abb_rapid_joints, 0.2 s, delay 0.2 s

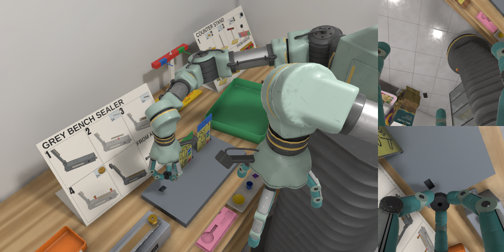R joints 72 40 -73 83 -142 113 133, 562 -269 125, 1 0 -100, 64 77 0, 21, tips 0 -19 146, 15 9 146, -16 10 146. L joints 117 22 -97 78 -108 122 -75, 533 109 413, 0 0 -100, 0 -100 0, 142, tips 0 82 147, 71 -41 147, -71 -41 147. Torso joints 418. Base. Camera 823 329 892, -37 -65 -66, -86 51 -1
T_ROB_R: MoveAbsJ [71.6,39.9,-73.0,83.4,-142.2,113.4,133.3], vmax, fine, tool0;
T_ROB_R: g_MoveTo 20.8;
T_ROB_R: Set_thumb [0.0,-19.2,146.3];
T_ROB_R: Set_index [14.6,9.1,145.8];
T_ROB_R: Set_middle [-16.1,9.6,145.6];
T_ROB_L: MoveAbsJ [117.0,21.6,-96.6,78.3,-108.3,122.0,-75.0], vmax, fine, tool0;
T_ROB_L: g_MoveTo 142.1;
T_ROB_L: Set_thumb [0.0,82.0,146.6];
T_ROB_L: Set_index [71.1,-41.0,146.5];
T_ROB_L: Set_middle [-71.1,-41.0,146.5];
Set_torso [418.1];
Set_base [0.0,0.0,0.0];

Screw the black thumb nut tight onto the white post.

T_ROB_R: MoveAbsJ [80.8,52.7,-75.8,93.0,-136.6,119.8,116.6], vmax, fine, tool0;
T_ROB_R: g_MoveTo 5.9;
T_ROB_R: Set_thumb [0.0,-6.3,140.3];
T_ROB_R: Set_index [0.3,-0.3,137.1];
T_ROB_R: Set_middle [-1.6,1.2,137.6];
